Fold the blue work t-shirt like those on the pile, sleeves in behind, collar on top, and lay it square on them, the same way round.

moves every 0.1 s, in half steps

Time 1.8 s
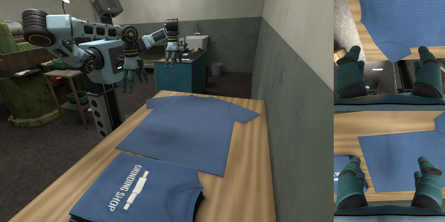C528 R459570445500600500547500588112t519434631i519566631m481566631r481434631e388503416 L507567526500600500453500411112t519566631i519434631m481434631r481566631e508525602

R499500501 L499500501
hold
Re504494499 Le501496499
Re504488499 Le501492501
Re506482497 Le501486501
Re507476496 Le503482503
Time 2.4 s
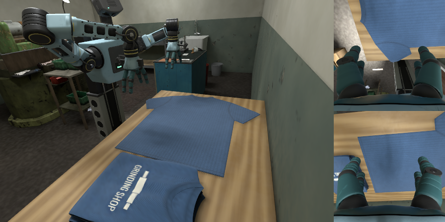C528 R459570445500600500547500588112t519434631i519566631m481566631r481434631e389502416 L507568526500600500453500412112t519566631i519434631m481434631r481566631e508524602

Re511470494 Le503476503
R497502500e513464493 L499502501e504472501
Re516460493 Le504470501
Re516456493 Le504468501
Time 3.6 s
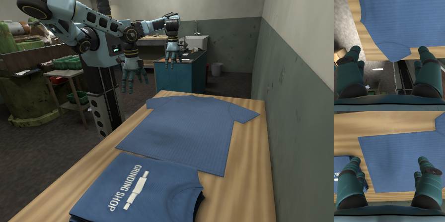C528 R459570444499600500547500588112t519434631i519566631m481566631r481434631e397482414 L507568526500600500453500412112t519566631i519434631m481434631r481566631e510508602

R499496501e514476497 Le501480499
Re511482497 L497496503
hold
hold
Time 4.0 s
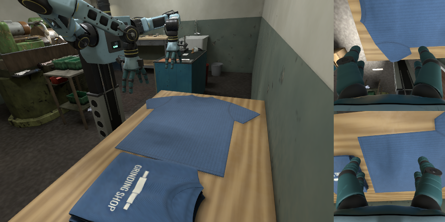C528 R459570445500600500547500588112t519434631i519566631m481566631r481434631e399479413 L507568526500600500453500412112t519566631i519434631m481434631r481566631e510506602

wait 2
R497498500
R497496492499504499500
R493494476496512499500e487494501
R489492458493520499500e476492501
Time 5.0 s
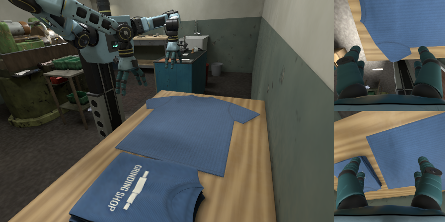C528 R455568431502600494565503576112t519434631i519566631m481566631r481434631e389478413 L507568526500600500453500412112t519566631i519434631m481434631r481566631e510505602

R447484395490568493500e417508507
R438488398493572490500e409518508
R432496407496576490500e407528508
R429508421501576490500e411542507
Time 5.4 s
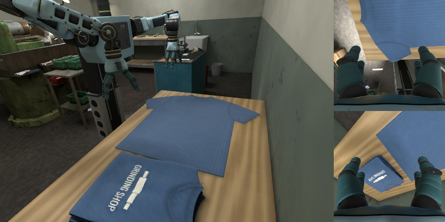C528 R447566415505599490589501546112t519434631i519566631m481566631r481434631e374480414 L507567526500600500453500412112t519566631i519434631m481434631r481566631e510505602

R432522438507576490500e417558504
R441534457511574489500e425572501
R453546479516570490500e435582497
R469556500518562493500e453594490
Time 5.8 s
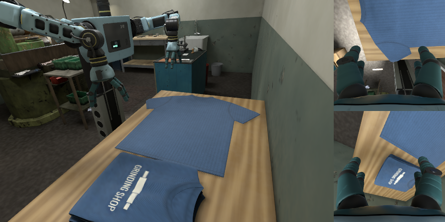C528 R437570406508599493600493506112t519434631i519566631m481566631r481434631e361490415 L507567526500600500453500412112t519566631i519434631m481434631r481566631e510505602

R484560518520554494500e470596487
R500562531520546497500e489596483
R514560542518538499500e506590480
R524554547516530501500e521580476
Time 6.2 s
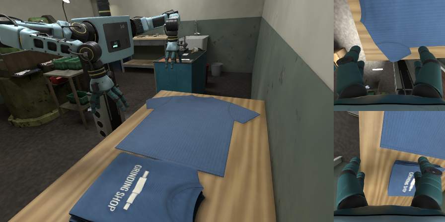C528 R436580409509600502597491477112t519434631i519566631m481566631r481434631e357505413 L507567526500600500453500412112t519566631i519434631m481434631r481566631e510505602

R530548550511524506500e534564475
R530540547507518507500e542550475
R528534542503514508500
R525528534499512507500 L499500501
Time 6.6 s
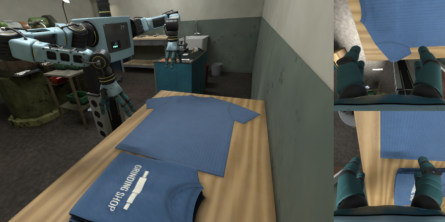C528 R441588417506600506594496465112t519434631i519566631m481566631r481434631e363514409 L507567526500600500453500412112t519566631i519434631m481434631r481566631e510506602

R520522526496510507500e540524483
R516516518493508507500e538516485
R511512511493506507500
R507508507493506507500e527510490
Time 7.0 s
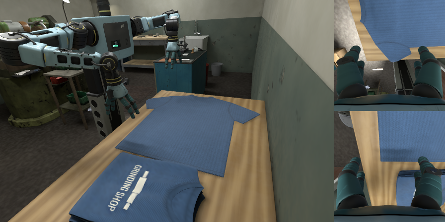C528 R444591420502600503592499461112t519434631i519566631m481566631r481434631e369518407 L507567526500600500453500412112t519566631i519434631m481434631r481566631e510505602

R504504504493504504500e520506492
R503502503494502503500e516500493
hold
hold
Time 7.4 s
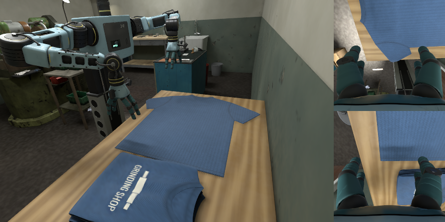C528 R445592420500600500591500459112t519434631i519566631m481566631r481434631e371518406 L507568526500600500453500412112t519566631i519434631m481434631r481566631e510505602

Re504496496
hold
Re504494496
hold
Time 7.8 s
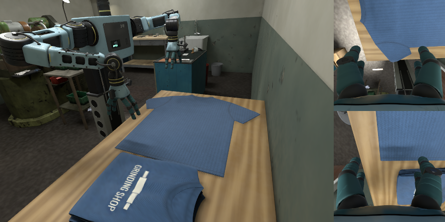C528 R445592420500600500591500459112t519434631i519566631m481566631r481434631e372517406 L507568526500600500453500412112t519566631i519434631m481434631r481566631e510505602

Rt500508500i500492500m500492500r500508500 L497500503500502500500t500492500i500508500m500508500r500492500
R499502501t500512500i500488500m500488500r500512500 L494506503500506500500t500488500i500512500m500512500r500488500
R497506500t500511500i500489500m500489500r500511500 L487512504500512500500t500488500i500512500m500512500r500488500
R497510500t500511499i500489499m500489499r500511499 L483520506500516500500t500489500i500511500m500511500r500489500
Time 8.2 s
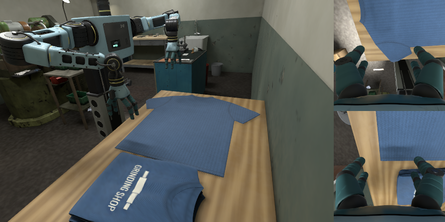C528 R444592420500600500591500459095t519445631i519556632m481556632r481444632e372517406 L506568526500600500451500413095t519555631i519444631m481444631r481556631e510505602

R497512500t500511500i500489500m500489500r500511500 L477524506500522500500t500489500i500511500m500511500r500489500
R496516499t500511500i500489500m500489500r500511500 L475530506500526500500t500489500i500511500m500511500r500489500
R496518499t500512500i500488500m500488500r500512500 L473534507500530500500t500489500i500511500m500511500r500489500
R494520497t500512500i500489500m500489500r500511500 L470538507500532500500t500489500i500511500m500511500r500489500
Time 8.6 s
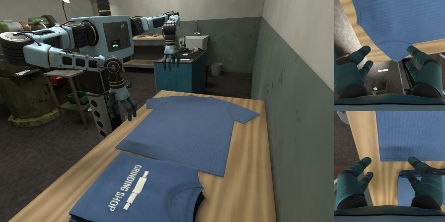C528 R444595420500600500591500459070t519458631i519544631m481544631r481456631e372517406 L503573527500600501440500420070t519542631i519456631m481456631r481544631e511507602

R496520499t500512500i500489500m500489500r500511500 L466542508500536500500t500489500i500511500m500511500r500489500
R494522497t500505500i500489500m500489500r500511500 L463544508499538501500t500490500i500511500m500511500r500489500
R493524499t500505500i500495500m500495500r500505500 L460548508499540501500t500495500i500505500m500505500r500495500
R494526497t500503500i500495500m500495500r500505500 L460550508499542501500t500497500i500505500m500505500r500495500
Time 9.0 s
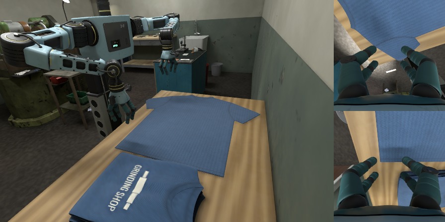C528 R443599419500600500591500459048t519468631i519532631m481532631r481468631e372518406 L497580528500600500425500434047t519530631i519467632m481467632r481533632e511510601

R496528499t500504499i500495499m500495499r500505499 L459552510499544499500t500497499i500504499m500504499r500496499
R494528497t500501500i500498500m500498500r500502500 L458554511499546499500t500499500i500502500m500502500r500498500
R494528497t500501500i500498500m500498500r500502500 L456556510500548500500i500502500m500502500r500498500e509518483
R494528497e503508500 L456556510500548500500i500501500m500501500e507518479
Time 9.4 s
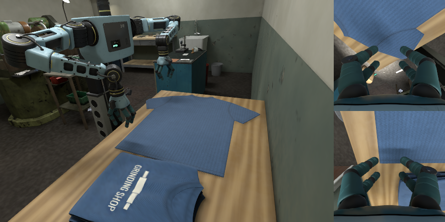C528 R443603418500600500591500459043t519471631i519530631m481530631r481470631e373519406 L491589529500600500411500455043t519529631i519470631m481470631r481530631e512513599

R494528497e506504497 L455556508499548501500
R494530497 L453554510499548501500
R494528497 L455556511499548501500
R494528497 L456554510500546500500
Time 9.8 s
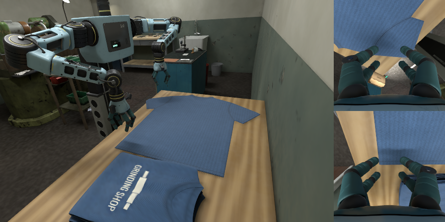C528 R442608417500600500591500459041t519471631i519529631m481529631r481471631e374520405 L484598530500600500402500481043t519529631i519471631m481471631r481529631e513517596

R494528497 L458554511500546500500
R494526497 L459552510500544500500
R494526497 L460550508499542501500
R494524497 L463548508500540500500
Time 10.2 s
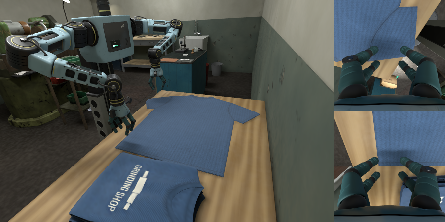C528 R442612417500600500591500459041t519471631i519529631m481529631r481471631e375521405 L478606531500600501400500503043t519529631i519471631m481471631r481529631e514522591

R496524499 L463544508500538500500
R496520499 L466540508500536500500
R496520499 L467538507499534501500
R496518499 L473534507499530501500
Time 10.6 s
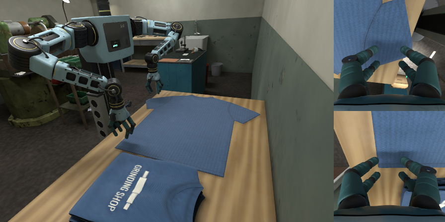C528 R441617416500600500591500459041t519471631i519529631m481529631r481471631e376522405 L472614532500600501404500526043t519529631i519471631m481471631r481529631e514526586

R497516500 L476530507497526500500
R497512500 L480526506499522499500
R497508500 L483520506500518500500
hold
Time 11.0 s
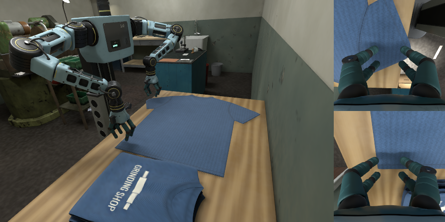C528 R441619416500600500591500459041t519471631i519529631m481529631r481471631e377523405 L469618533500600500407500538043t519529631i519471631m481471631r481529631e514529583

R499502501
hold
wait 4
R499498504
L499500504
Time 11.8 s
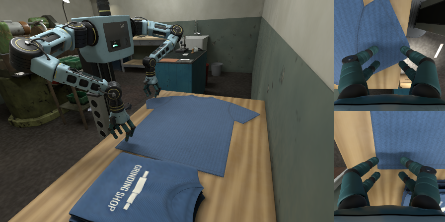C528 R440620416500600500591500459041t519471631i519529631m481529631r481471631e377523405 L468619533500600500409500541043t519529631i519471631m481471631r481529631e514529583

hold
R497498503
hold
hold
hold
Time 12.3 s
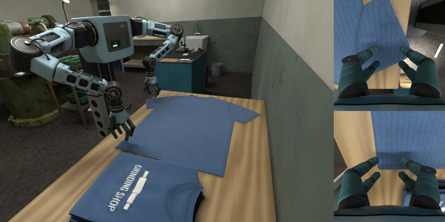C528 R440619416500600500591500459041t519471631i519529631m481529631r481471631e377523405 L468619533500600500409500541043t519529631i519471631m481471631r481529631e514529583

R499504501 L499504501e500500494
R499510501 L499510501e500502492
R497518500 L499520501e500506492
R497524500 L499526501
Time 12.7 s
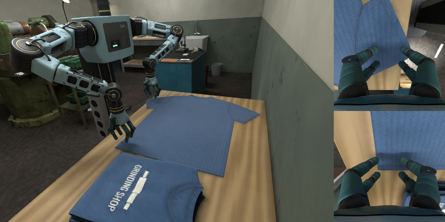C528 R440621416500600500591500459041t519471631i519529631m481529631r481471631e377523405 L468621533500600500409500541043t519529631i519471631m481471631r481529631e514529582

R496528499 L497530503
R496530499 L497532503e493528504
R494530500 L497532503e490532510
R496530501 L497530503e489532511
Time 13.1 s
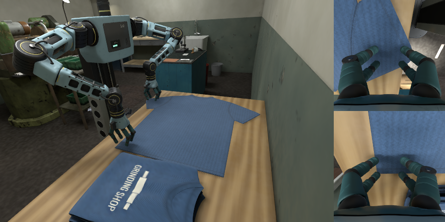C528 R439627415500600500591500459041t519471631i519529631m481529631r481471631e379525405 L468626533500600501409499541043t519529631i519471631m481471631r481529631e513533582

R496526501 L497526503
R497520500 L497522503
R497514500
hold
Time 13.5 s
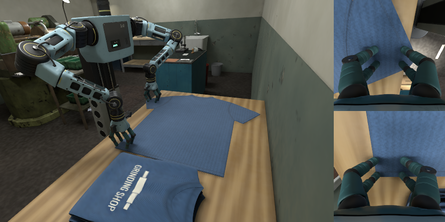C528 R439630415500600500591500459041t519471631i519529631m481529631r481471631e381526405 L467630533500600501409500541043t519529631i519471631m481471631r481529631e512537582

L500502503
hold
hold
R499500501 L499502501
R499502501 L499504501
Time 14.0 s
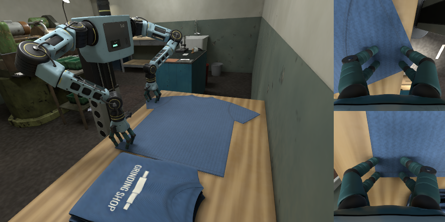C528 R439630415500600500591500459041t519471631i519529631m481529631r481471631e381526405 L467630533500600500409500541043t519529631i519471631m481471631r481529631e512537582

R499504501 L499506501
R499506501 L499506501
L499506501
hold
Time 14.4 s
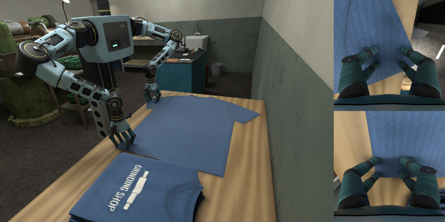C528 R439631415500600500591500459041t519471631i519529631m481529631r481471631e381526405 L467631533500600500409500541043t519529631i519471631m481471631r481529631e512537582

R499504501
Ri500501500m500501500
Rr500499500 Li500501500
Lm500501500
Rt500505500i500495500m500495500r500505500 L501504501t500495500i500505500m500505500r500495500
R503504500 L503504500
R504504499t500505500 L504504499t500495500i500505500m500505500r500495500
R504504499t500505500i500495500m500495500r500505500 L506504500t500494500i500505500m500505500r500495500
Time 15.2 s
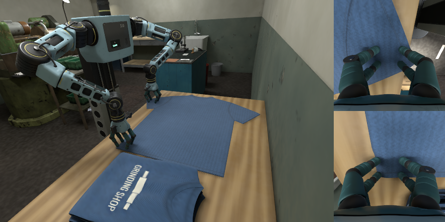C528 R439631415500600500591500459035t519475631i519526631m481526631r481474631e382527405 L468631533500600500409500541037t519526631i519473631m481473631r481526631e512537582

R504504499t500505500i500495500m500495500r500505500 L507504499t500494500i500505500m500505500r500494500
R506504500t500505500i500495500m500495500r500505500 L507504499t500494500i500505500m500505500
R506504500t500505500i500495500m500495500r500505500 L507504499t500494500i500505500m500505500r500495500
R506504497t500505500i500495500m500495500r500505500 L507504499t500495500i500505500m500505500r500495500
